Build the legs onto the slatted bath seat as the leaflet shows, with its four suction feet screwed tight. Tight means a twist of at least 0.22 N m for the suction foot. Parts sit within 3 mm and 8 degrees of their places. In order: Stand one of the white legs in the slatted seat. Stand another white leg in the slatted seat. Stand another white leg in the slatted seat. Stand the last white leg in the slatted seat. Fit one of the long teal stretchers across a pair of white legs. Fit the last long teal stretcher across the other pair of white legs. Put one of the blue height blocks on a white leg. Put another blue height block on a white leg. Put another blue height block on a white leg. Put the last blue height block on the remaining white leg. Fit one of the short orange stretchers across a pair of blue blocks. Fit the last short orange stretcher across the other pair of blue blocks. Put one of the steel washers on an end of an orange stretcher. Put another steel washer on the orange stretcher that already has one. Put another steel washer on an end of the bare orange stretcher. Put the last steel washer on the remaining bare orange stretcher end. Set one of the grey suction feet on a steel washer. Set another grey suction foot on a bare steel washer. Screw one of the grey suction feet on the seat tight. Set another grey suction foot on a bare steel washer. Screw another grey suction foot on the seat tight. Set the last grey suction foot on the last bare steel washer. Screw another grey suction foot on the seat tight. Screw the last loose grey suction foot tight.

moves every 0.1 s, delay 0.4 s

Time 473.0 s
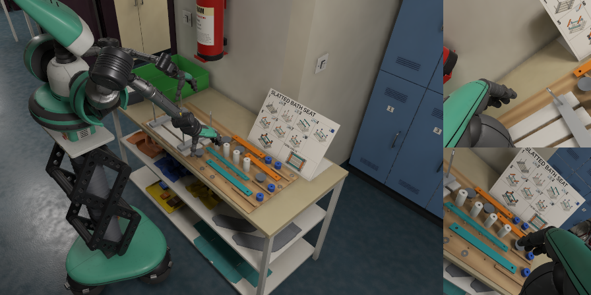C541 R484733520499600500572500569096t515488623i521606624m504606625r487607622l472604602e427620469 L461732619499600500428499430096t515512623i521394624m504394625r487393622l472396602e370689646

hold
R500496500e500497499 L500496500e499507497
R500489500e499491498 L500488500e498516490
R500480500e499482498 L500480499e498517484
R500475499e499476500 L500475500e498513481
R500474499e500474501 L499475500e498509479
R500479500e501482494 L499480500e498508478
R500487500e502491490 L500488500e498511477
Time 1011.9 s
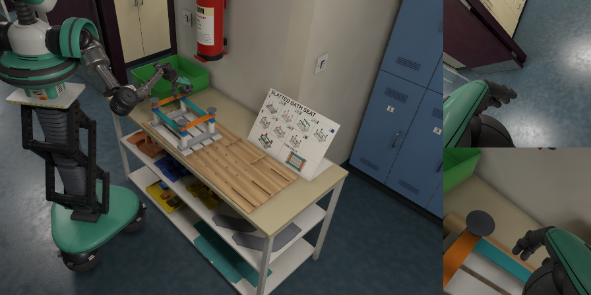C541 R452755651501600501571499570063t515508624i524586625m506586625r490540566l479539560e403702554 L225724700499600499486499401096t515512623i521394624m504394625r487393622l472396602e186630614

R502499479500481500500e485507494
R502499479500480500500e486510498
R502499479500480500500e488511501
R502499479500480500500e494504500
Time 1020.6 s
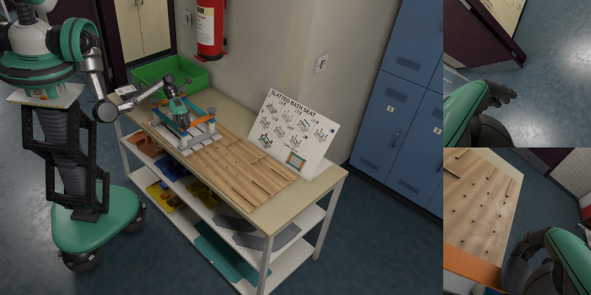C541 R457762599501600500560499420047t515515625i524577625m507577625r490540565l478540558e378724565 L225724700499600499486499401096t515512623i521394624m504394625r487393622l472396602e186630614

R499500502501447500500e489464473
R499500501501449500500e490476484
R500499500501453500500e498479488
R500500499501456500500e508481491
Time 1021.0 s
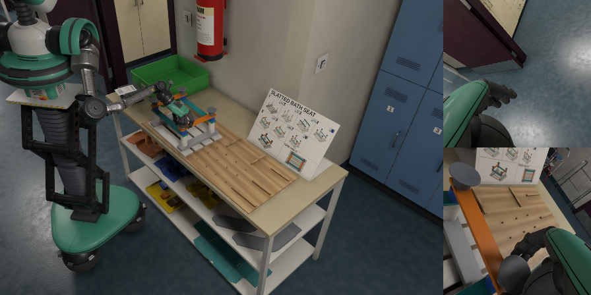C541 R457762599500600499600500491047t515515624i524578626m507578625r490540566l479539560e374702539 L225724700499600499486499401096t515512623i521394624m504394625r487393622l472396602e186630614

R501500500501457500500e513487495
R501500500501457500500e513499502
R501499501501455500500e511517512
R500499502501453501500e512532522
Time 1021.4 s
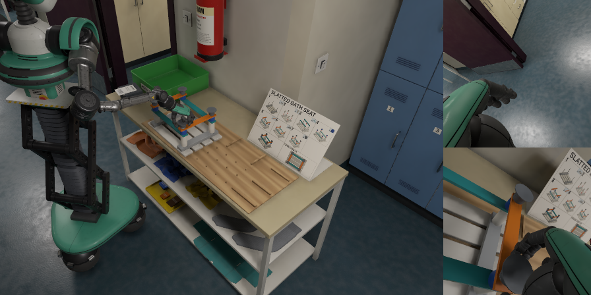C541 R456762599500600499583501556047t515515624i524578626m507578625r490540566l479539560e373693534 L225724700499600499486499401096t515512623i521394624m504394625r487393622l472396602e186630614

R499500502501450501500e518538531
R499500501501448501500e530525528
R499500501501447501500
R500500500500447501500
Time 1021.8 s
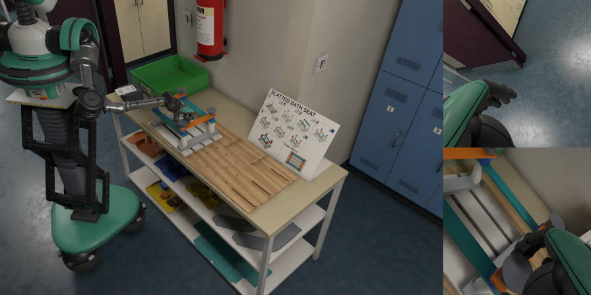C541 R456762599501600499534501594047t515515624i524578626m507578625r490540566l479539560e378698538 L225724700499600499486499401096t515512623i521394624m504394625r487393622l472396602e186629614

R500499500500447501500
R500499500499447501500
R500500500499447500500
R500500500499447500500
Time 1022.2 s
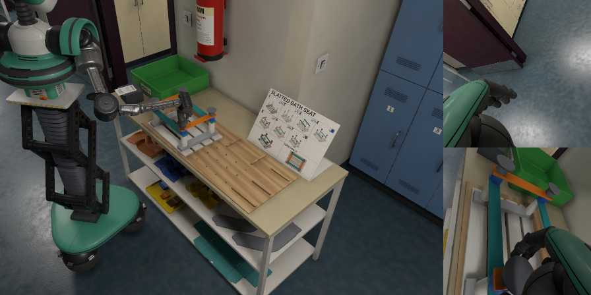C541 R456762600501600501463500593047t515515624i524578626m507578625r490540566l479539560e393702547 L225724700499600499486499401096t515512623i521394624m504394625r487393622l472396602e186630614

R500499499499462501500
R500499499499482501500
R500500499
hold
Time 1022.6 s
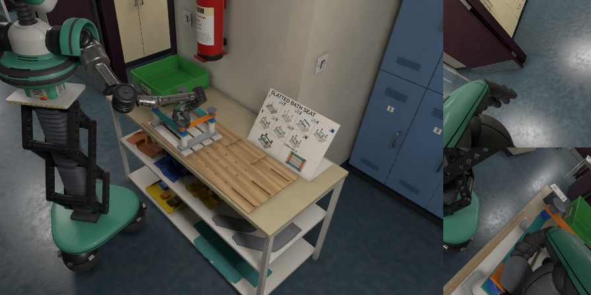C541 R456763600501600501410501543047t515515624i524578626m507578625r490540566l479539560e409696555 L225724700499600499486499401096t515512623i521394624m504394625r487393622l472396602e186630614

hold
hold
R501499499t500501500i500498499
Rt500507500i500492499m500494500
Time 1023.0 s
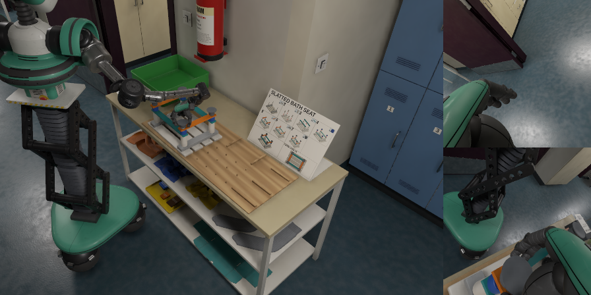C541 R456762600501600501404500528047t515515624i524578626m507578625r490540566l479539560e412695557 L225724700499600499486499401096t515512623i521394624m504394625r487393622l472396602e186630614

Rt500512501i500488500m500489501
R500500500t500511500i500490500m500489500
Rt500502499i500502500m500502500
Rt501508498i499501499m500503499r500500498l500500498
Rt501515496i499496498m499499498r500500497
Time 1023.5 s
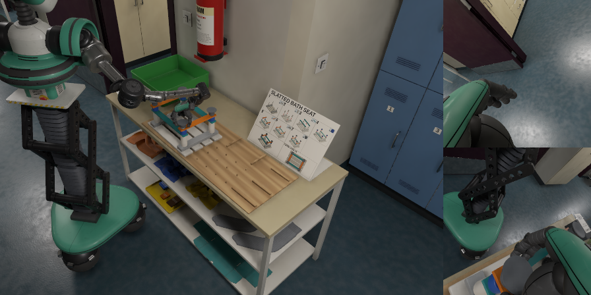C541 R456762599500600500404500528040t515519624i524573625m507574625r490540566l479539560e412695557 L225724700499600499486499401096t515512623i521394624m504394625r487393622l472396602e186630614

Rt501518496i499494499m499495498l501500497
Rt501520495i499491498m500492498r500500497
R498499501500516500500r500500497l501500498
R498499501500538499500i499491498m500495499l500500498e477510483
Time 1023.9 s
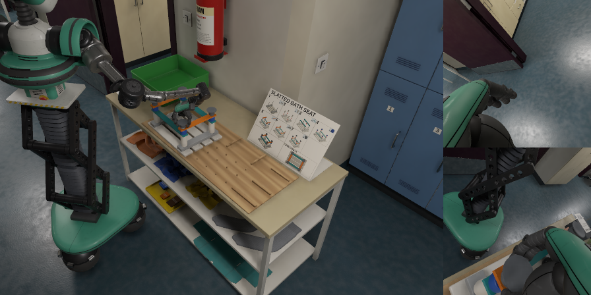C541 R456762599500600500404500528035t515521624i524571625m507571625r490540566l479539559e412695557 L225724700499600499486499401096t515512623i521394624m504394625r487393622l472396602e186630614

R498499501500554499500r500500497l500500498
R498499501500558500500t502518496l500500498
R499499501500559500500i499493499r500501497l500501498
R499499502500559499500
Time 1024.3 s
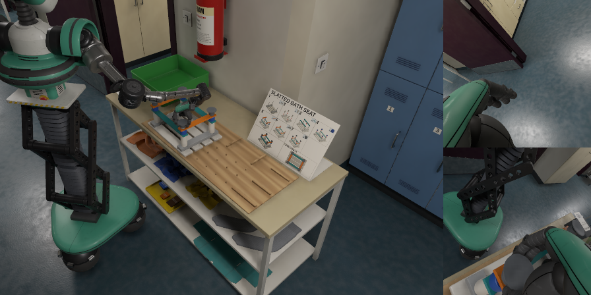C541 R457763599500600500406500535028t515524623i524568624m506567623r490540562l479539556e411695556 L225724700499600499486499401096t515512623i521394624m504394625r487393622l472396602e186630614

R500499502500559499500
R500499501500559499500r500501498l500501498
R501499501500559499500
R501499501500559499500
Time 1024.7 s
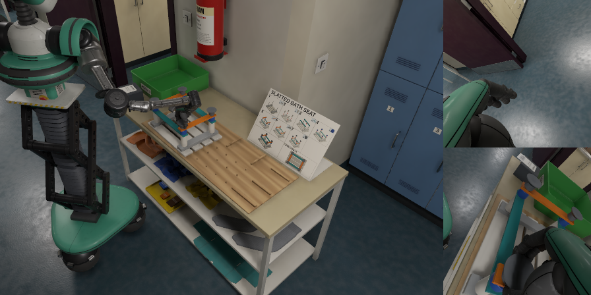C541 R456762599500600500457500590028t515524624i524568624m506567624r490540559l479540553e395702548 L225724699499600499486499401096t515512623i521394624m504394625r487393622l472396602e186630614

R501499501500558499500t502517496i498491498r499502499
R502499501500557499500
R502499500499556500500e475524525
R502499500499556500500e491515518
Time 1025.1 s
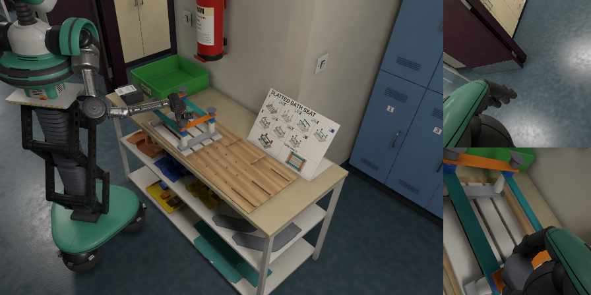C541 R456762599500600500546500589028t516525624i524569625m506567624r490541556l478541551e369709544 L225724700499600499486499401096t515512623i521394624m504394625r487393622l472396602e186630614

R502499499499557500500e508508511
R502499498499558500500e524506508
R503499497499559500500e539505508
R502499497499559500500e549503512
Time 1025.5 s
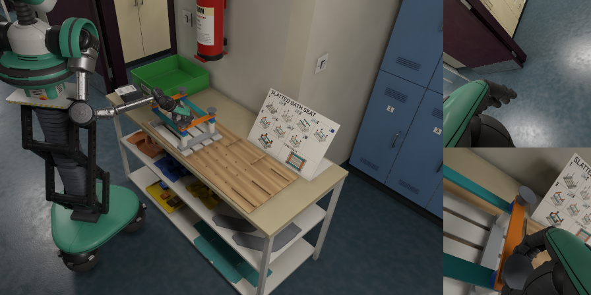C541 R456762599500600501596500529028t516525624i523569625m506567624r490543556l478541551e359717552 L225724700499600499486499401096t515512623i521394624m504394625r487393622l472396602e186630614

R502498496499559500500e544510527
R502498495499559500500t499518496e531522550
R501498496499547501500t499510498i500496499m500498499
R500498497499525502500t500501500i500501500m500501500
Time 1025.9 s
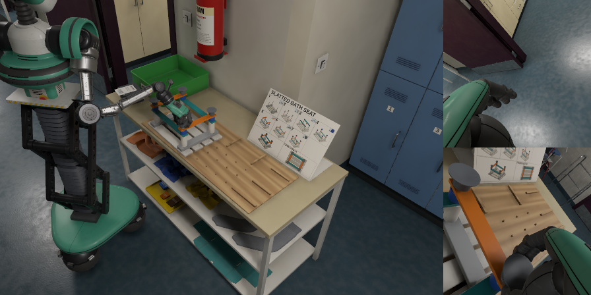C541 R456762600500600502592500460028t517524624i523569625m506566624r490543556l478541551e366719555 L225724700499600499486499401096t515512623i521394624m504394625r487393622l472396602e186630614

Rt501500500i500502500m500502500
Rt501500500i500502500m500502500
Rt501501499i500503500m500503500
Rt500501499i500503500m500503500
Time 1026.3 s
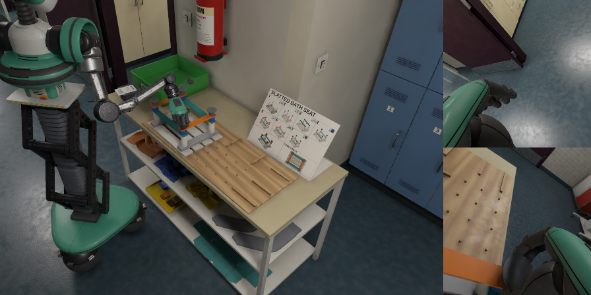C541 R457762599502600501538500408029t516523624i523568624m506566624r490543556l478541551e379726570 L225724700499600499486499401096t515512623i521394624m504394625r487393622l472396602e186630614

Rt499498500i500506501m500508501r500498504l500500502
R500499499500500500500t498498500i500505501m500508501r500499504l500499503
Rt498497500i500504500m500506501r500498507l501498506
Rt498498500i500502500
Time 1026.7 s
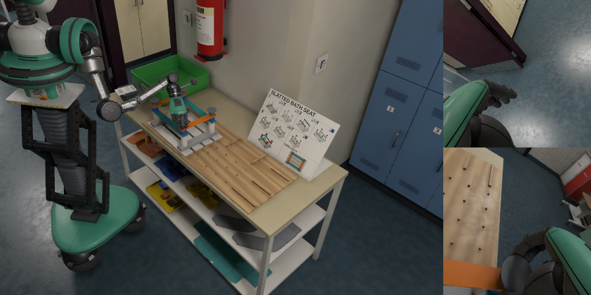C541 R457762598501600501532500405037t517518624i524571624m506569624r490543556l478541551e380726572 L225724700499600499486499401096t515512623i521394624m504394625r487393622l472396602e186630614

R500500499500489500500t498499500m500501501r500500503l500500503
R501500500500468500500t499500500r500500502l500500502
R501500499500452500500t500502500r500500502e488471443
R500499499500445500500e490458435
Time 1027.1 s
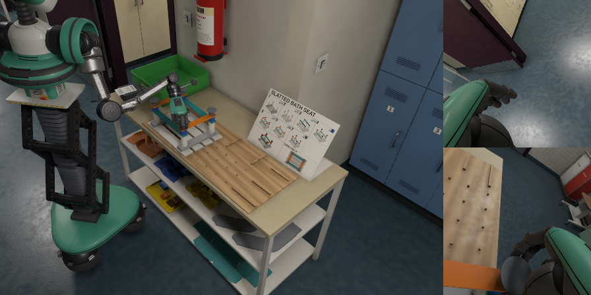C541 R457762598501600500532500405046t516515624i524576625m506576625r490541560l478540554e380726572 L225724700499600499486499401096t515512623i521394624m504394625r487393622l472396602e186630614

R499499500500444500500r500500502l501500501
R499499501500444501500
R500499501501444500500
R500499501501444500500e495457468
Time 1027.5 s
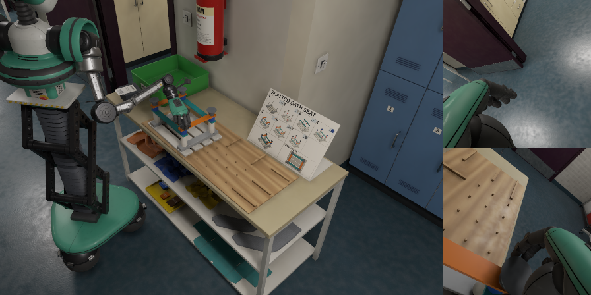C541 R457762598501600500571499430048t515515624i524577625m506578625r490541565l478539558e376717553 L225724700499600499486499401096t515512623i521394624m504394625r487393622l472396602e186630614

R500499500501448500500e496468479
R500499500501453500500e503475487
R501500500501457500500e507483492
R501500500501458500500e511490497
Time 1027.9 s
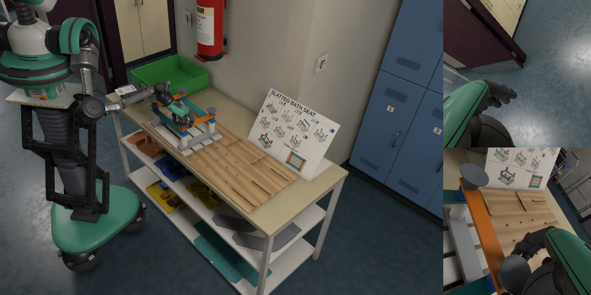C541 R457762599500600499600500492047t515516624i524577625m506578625r490541566l479539559e373703540 L225724700499600499486499401096t515512623i521394624m504394625r487393622l472396602e186630614

R501500501501458500500e514496501
R501499501501457500500e515508508
R501500501501453501500e514528519
R499500502501449501500e518540530
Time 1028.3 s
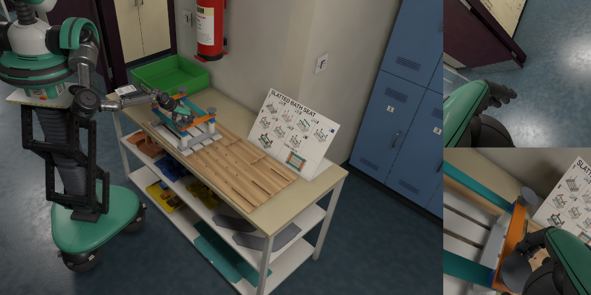C541 R456762599500600499578501562047t515516624i524577625m506578625r490541566l479539559e375692533 L225724700499600499486499401096t515512623i521394624m504394625r487393622l472396602e186630614

R499499502501446501500e527535534
R499499501501445501500
R500500500500444501500
R500500500499444501500
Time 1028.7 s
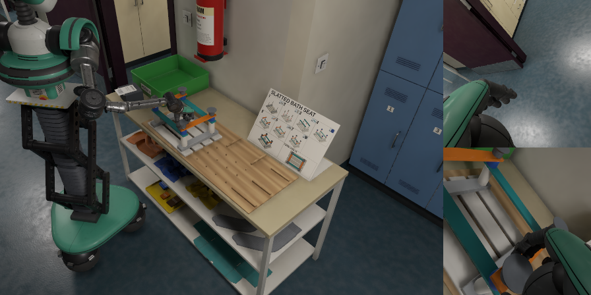C541 R456762599501600499535501594047t515516624i524577625m506577625r490541566l479539559e379696537 L225724700499600499486499401096t515512623i521394624m504394625r487393622l472396602e186630614

R501499500499444501500
R500499500499450501500
R500499500499469501500
R500499499499488501500
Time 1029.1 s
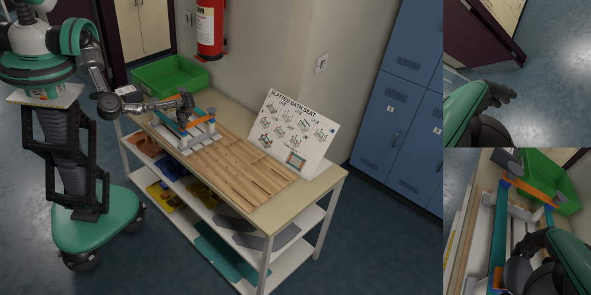C541 R456763599502600501451500587047t515516624i524577625m506577626r490541566l479539559e398701549 L225724700499600499486499401096t515512623i521394624m504394625r487393622l472396602e186630614

R500499499500498500500
hold
hold
Rt500503500i500497500m500496500
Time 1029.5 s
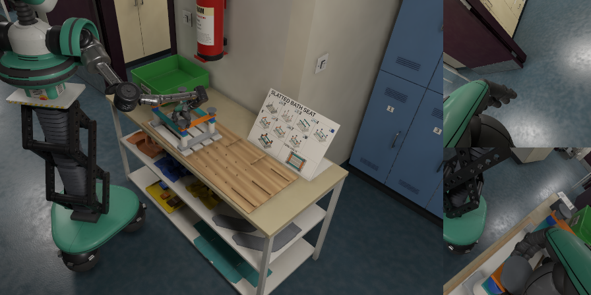C541 R456763599500600500412500547047t515516624i524577625m506577626r490541566l479539559e408697555 L225724700499600499486499401096t515512623i521394624m504394625r487393622l472396602e186630614

Rt500509500i500491500m500491500
Rt500512500i500488500m500488500
Rt500501500i500501500m500500499
Rt501504499i500502500m500502499r500500499
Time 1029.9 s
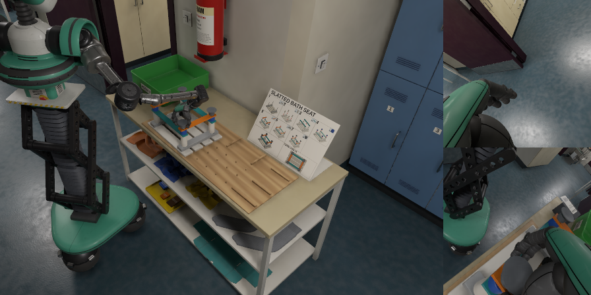C541 R456762599501600501412500547047t515516624i524577625m506577626r490541566l479539559e408697555 L225724700499600499486499401096t515512623i521394624m504394625r487393622l472396602e186630614

Rt501512497i499498499m500499498r500500497l500500497
Rt502519496i499493498m500493498
Rm500494498r500500497
Rt502519496i499492499m500493499r500500497l501501498
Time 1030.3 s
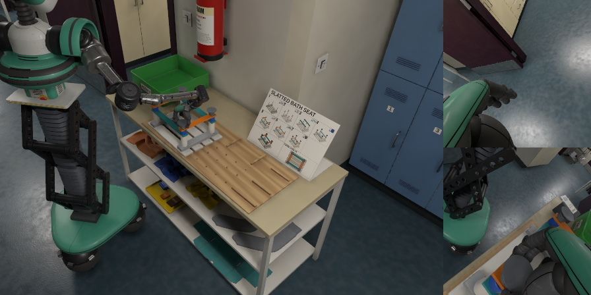C541 R456762599501600501412500547036t515520625i524571626m506570625r490541566l479539559e408697555 L225724700499600499486499401096t515512623i521394624m504394625r487393622l472396602e186630614

Ri499492499l501501498
R498498501500505500500r500500497l501501498
R498499501500525500500m500495498l500500498
R499499501500545499500r500501497l500500498
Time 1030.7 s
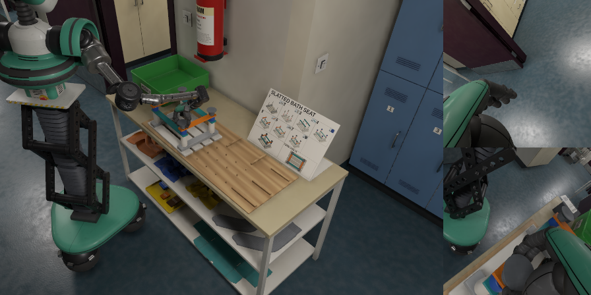C541 R457763599500600501412500547029t515524624i523569624m506567623r490541563l479539556e408697555 L225724700499600499486499401096t515512623i521394624m504394625r487393622l472396602e186630614

R499498501500556499500l500500498
R499498501500559500500
R500499501500559500500r500501498l500501498
R500499501500559499500
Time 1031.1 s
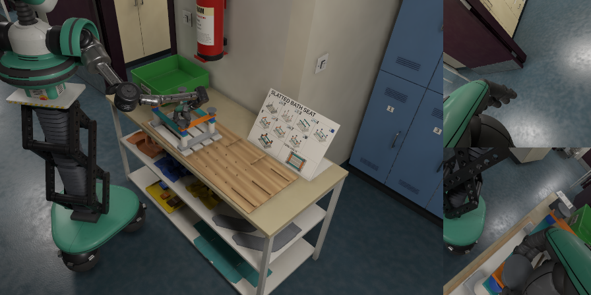C541 R457763599500600501424500565028t515524624i523568625m506566624r490541560l479540554e402700551 L225724700499600499486499401096t515512623i521394624m504394625r487393622l472396602e186630614

R500499501499559499500
R501499501500559499500
R501499501500558500500
R501499501500557500500
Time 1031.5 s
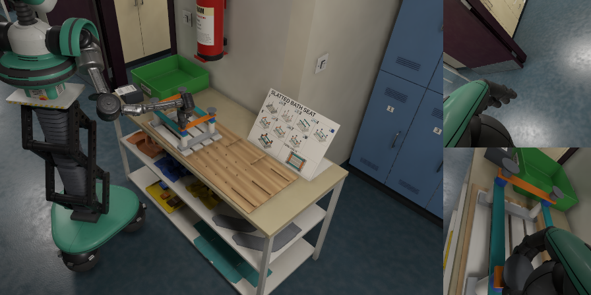C541 R456763599500600500495500600028t515524624i523569625m506566624r490542557l478541551e381707545 L225724700499600499486499401096t515512623i521394624m504394625r487393622l472396602e186630614

R501499500500556500500e470520521
R502499500499555500500e483515517
R502499499499555500500e498510513
R502499498499557500500e512511514
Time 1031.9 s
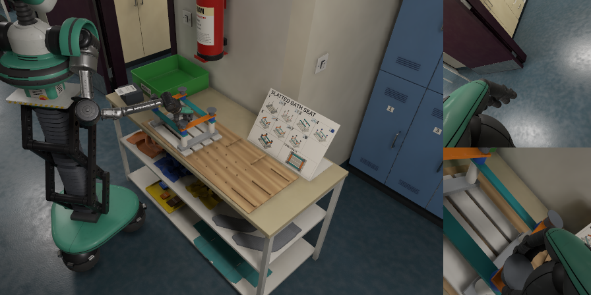C541 R456762599500600500570500572028t516524624i523569625m506566624r490542556l478542551e363713548 L225724700499600499486499401096t515512623i521394624m504394625r487393622l472396602e186630614

R502499498499559500500t500518495r499501499e527510513
R502498497499559500500e542506511
R502498496499559501500e552503513
R502498495499557501500t500514497i499494499m500496499e545508527
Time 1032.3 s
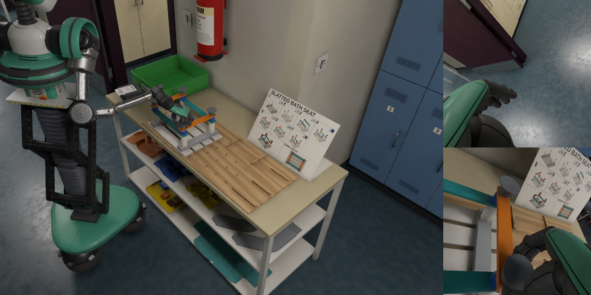C541 R456762599500600501599500512028t516524624i523569625m506566624r490542556l478542551e358718553 L225724700499600499486499401096t515512623i521394624m504394625r487393622l472396602e186630614

R501498496499539501500t500506499i500498500m500499500e527509526
R500498496499517502500t500501500i500501500m500501500
R500498496499504502500t501500500i500502500m500502500
Rt501501500i500503500m500503500
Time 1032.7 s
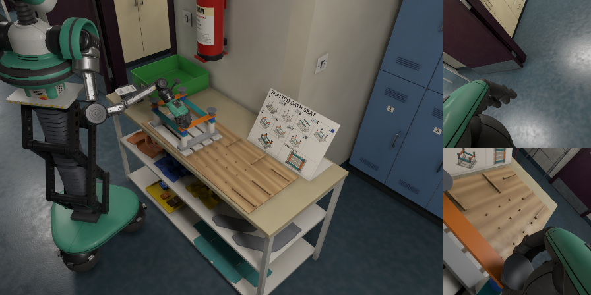C541 R457763599502600502570500429029t515523624i523568625m506566624r489543556l478542551e376722561 L225724700499600499486499401096t515512623i521394624m504394625r487393622l472396602e186630614

Rt500501499i500503500m500503500
Rt499499499i500506500m500507500r500499501l500500501
Rt499498500i500506500m500508501r500498504l500499504
Rt499498500m500507501l501497504
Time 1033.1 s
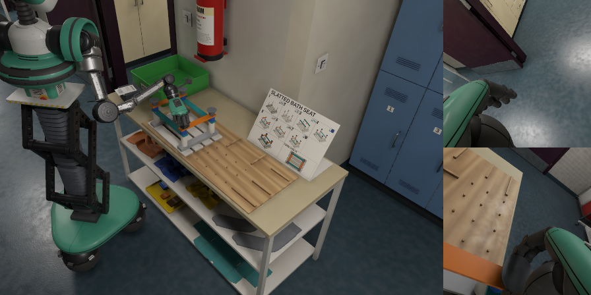C541 R457762599502600501550500413034t515519624i524569625m506566624r489543556l478542551e379723564 L225724700499600499486499401096t515512623i521394624m504394625r487393622l472396602e186630614

Rm500504501r500499507l500499504
R499500500500497500500t499499500l500500502
R500500500500479500500r500500504l500500502
R501500500500458501500r500500502l501500502
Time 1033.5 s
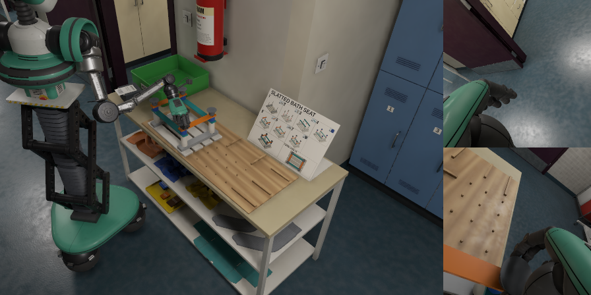C541 R457762598501600500550500413045t515515624i524576625m506575624r490541558l478541553e379723564 L225724700499600499486499401096t515512623i521394624m504394625r487393622l472396602e186630614

R500500499500445501500t500502500r500500502e483464447
R499499499500442500500l501500502
R499499500500441500500e492447450
R499499501501442500500e498447459
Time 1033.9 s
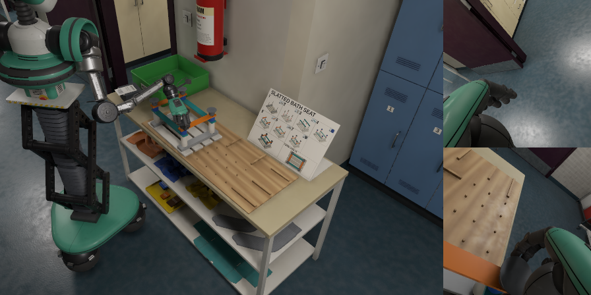C541 R457762598501600500565499424048t515514624i524577625m506577625r490541564l478540556e376719557 L225724700499600499486499401096t515512623i521394624m504394625r487393622l472396602e186630614

R500499501501447500500l500500501e503454470
R500500500501453500500e503470483
R500500500501457500500e504484493
R500500500501458500500e505493498
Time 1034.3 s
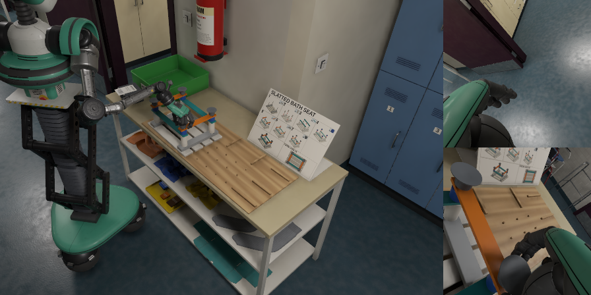C541 R457762599500600499600500495047t515516624i524577625m506577625r490541566l479539559e373700538 L225724700499600499486499401096t515512623i521394624m504394625r487393622l472396602e186629614

R500499500501458500500e510497501
R501500500501457500500e512508507
R501500501501455501500e513524516
R500500502501452501500e516535525
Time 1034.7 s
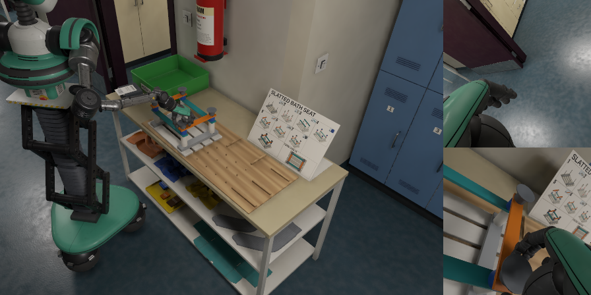C541 R456762599500600499586501551047t515516624i524577625m506577625r490541566l478539559e374692533 L225724700499600499486499401096t515512623i521394624m504394625r487393622l472396602e186630614

R499500502501448501500e524535532
R499499501501444501500e537517529
R500499501500442501500
R500500500499441501500
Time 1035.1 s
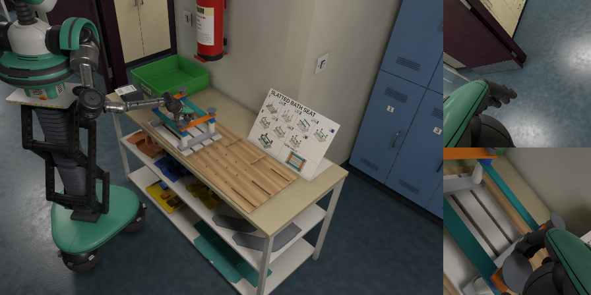C541 R457763599501600499534500594046t515516624i524577625m506577625r490541566l478539559e380699539 L225724700499600499486499401096t515512623i521394624m504394625r487393622l472396602e186630614

R500500500499441501500
R500499499500444501500
R500498499500463501500
R500499500499484500500
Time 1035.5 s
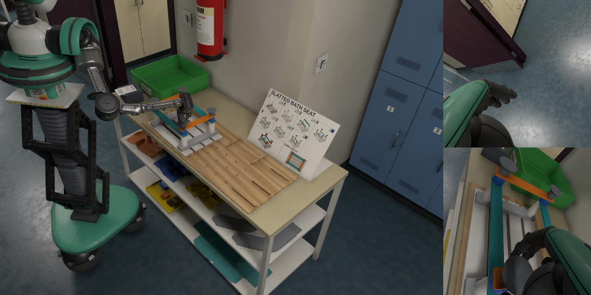C541 R456763599501600500467500594046t515516624i524577625m506577625r490541566l478539559e391703547 L225724700499600499486499401096t515512623i521394624m504394625r487393622l472396602e186629614

hold
hold
R500499499
R501499499t500503500i500498500m500498500
